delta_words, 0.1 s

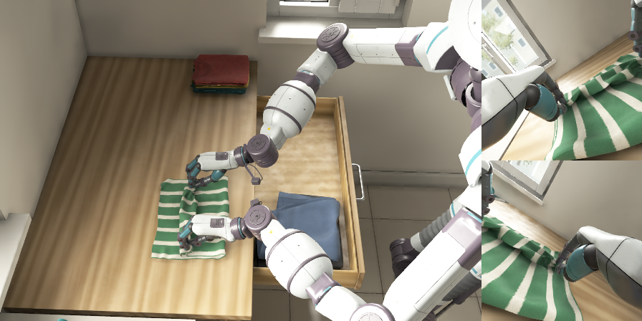R -131 1471 1245, -50 86 0, -86 -50 2, 0, tips 24 52 151, 32 70 155, 6 65 152. L -138 1472 1011, -50 86 0, 86 50 -2, 0, tips 22 -53 151, 28 -70 154, 6 -65 152. Base. Camera 1618, 1 74 67, 100 -1 0

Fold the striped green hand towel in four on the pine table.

R right 4 down 2t502526488i498479491m501495497 L right 6 down 1t503474488i500520492m501505498 B500500500
